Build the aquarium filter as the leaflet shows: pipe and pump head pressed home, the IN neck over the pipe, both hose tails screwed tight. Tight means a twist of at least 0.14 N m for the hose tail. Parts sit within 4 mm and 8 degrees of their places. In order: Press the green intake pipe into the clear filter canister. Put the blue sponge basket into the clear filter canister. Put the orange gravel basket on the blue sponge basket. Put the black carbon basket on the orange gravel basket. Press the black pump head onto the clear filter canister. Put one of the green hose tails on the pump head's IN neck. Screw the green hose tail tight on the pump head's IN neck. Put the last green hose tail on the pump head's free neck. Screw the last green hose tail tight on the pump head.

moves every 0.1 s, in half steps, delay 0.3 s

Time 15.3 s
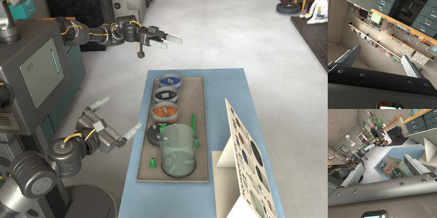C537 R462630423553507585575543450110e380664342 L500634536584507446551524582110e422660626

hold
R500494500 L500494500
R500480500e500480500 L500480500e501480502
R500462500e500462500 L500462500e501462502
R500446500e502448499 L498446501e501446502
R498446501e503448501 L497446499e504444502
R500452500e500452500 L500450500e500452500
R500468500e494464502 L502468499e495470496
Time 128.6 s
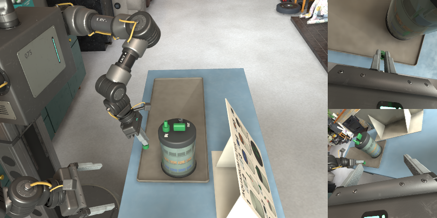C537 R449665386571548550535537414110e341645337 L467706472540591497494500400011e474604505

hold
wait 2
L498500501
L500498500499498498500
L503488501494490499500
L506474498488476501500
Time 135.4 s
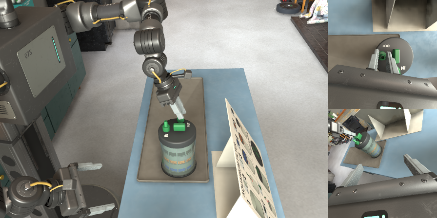C537 R449666386571548550535537414110e340645337 L504671465538592488469500405020e482593531

L497504502507492527500e491470480
L496504501509490538500e486462466
L496504501511488544500e483466458
L494502502511488544500
L494500502509490535500
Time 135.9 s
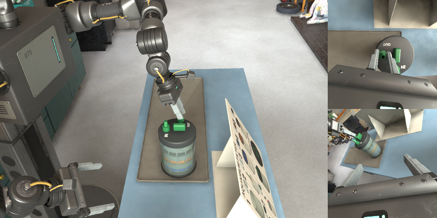C537 R449665386571548550535537414110e340645337 L504671466525597493474500403020e480589528

L496500501504494524500
L498502501502496511500
L499500503501498504500
L498500501
hold
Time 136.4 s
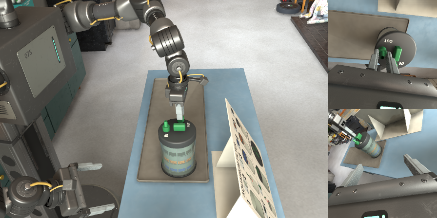C537 R449666386571548550535537414110e340645337 L503672466500600499481500402020e478588520

hold
hold
L500500500500500500480
hold
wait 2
L500500500500504500500
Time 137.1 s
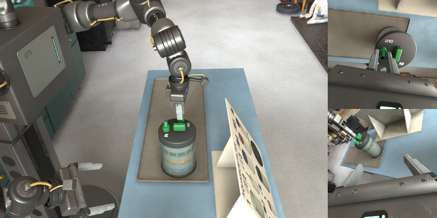C537 R449665386571548550535537414110e340645337 L503672466500600500481500402020e478588520

L500500500500526500500e496484501
L500500500500554500500
L500500500500586500500
L500500500500606500500
L500500500500618500500
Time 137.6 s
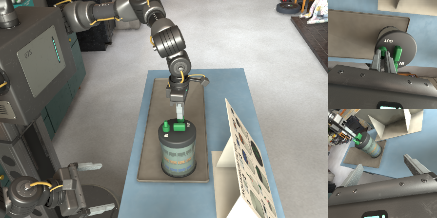C537 R449665386571548550535537414110e340645337 L502672466500600500476500403011e478587519

L500500500499620498500
L500500500499620498500e488468494
L500500500500622500500
L500500500500620500500
L501500502502620499500
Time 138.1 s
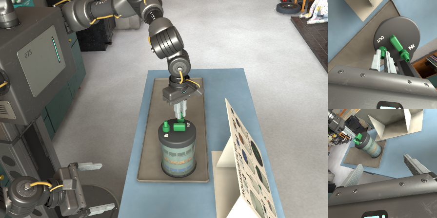C537 R449665386571548550535537414110e340645337 L502672466500600500408500461011e475581518

L501500502500620500500e492484496
L501500502500622500500e497494499
L501500502499622498500e501500502
L500500500499622498500e500500500
L500500500499620498500e500500500
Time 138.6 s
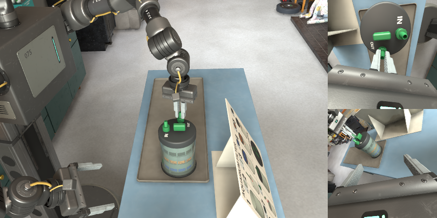C537 R449665386571548550535537414110e340645337 L502672466499600500417500555011e473576516

L500500500500620500500e501502502
L500500500500620500500
L500500500499622498500e500498500
L500500500499622498500e502502503
L501500502500622500500e503506505
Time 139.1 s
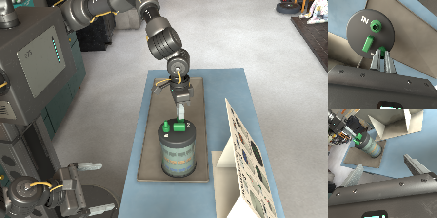C537 R449665386571548550535537414110e340645337 L502672466500600500490500599011e473576516

L500500500500620500500e501502502
L500500500500620500500e499500503
L500500500500622500500e500500500
L500500500500620500500e500500500
L500500500500620500500e499498503
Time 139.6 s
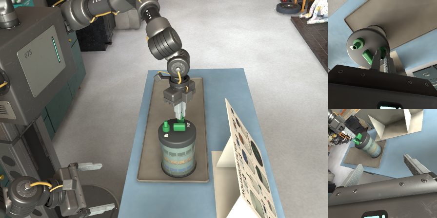C537 R449666386571548550535537414110e340645337 L502672466500600500578500563011e473576516

L500500500500620500500e499500503
L500500500500620500500e501502502
L500500500500618500500
L500500500500602500500
L500500500500582500500
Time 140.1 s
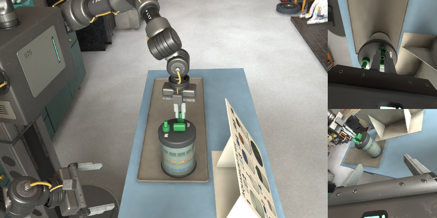C537 R449666386571548550535537414110e340645337 L502672466500600500592500461011e473576516

L500500500500550500500
L500500500500522500500
hold
hold
L500498500500500500515
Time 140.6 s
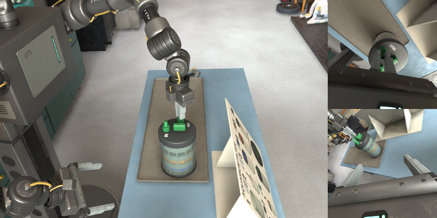C537 R449665386571548550535537414110e340645337 L502672466500600500549500413011e472574515

L500498500500500500508
hold
hold
L499500503500496500500
L501500502500474500500
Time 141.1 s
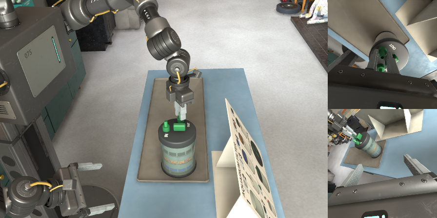C537 R449665386571548550535537414110e340645337 L502672465500600500547500412019e471574515

L501500502500446500500
L500500500500416500500
L498500501500396500500
L500500500500386500500
L500500500500382500500
